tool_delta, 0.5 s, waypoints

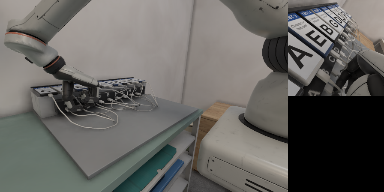R -232 219 524, 5 100 3, 66 -5 75, 0, tips 24 54 154, 26 76 157, 9 62 99, -14 58 88, -30 57 80. Base. Camera 254, 1 27 96, 100 -5 0

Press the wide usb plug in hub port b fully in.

R505499499t500503499i501496497m500501499r500500499l501500500 B500500500
